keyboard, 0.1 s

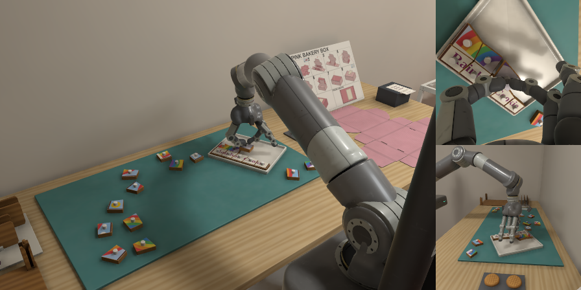R 111 739 1270, 7 99 10, 96 -9 26, 5, tips 0 -17 158, 30 95 176, 0 11 160, -30 98 176. Base. Camera 806, 0 51 86, 100 0 0

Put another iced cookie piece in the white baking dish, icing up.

> f5 l1 x5
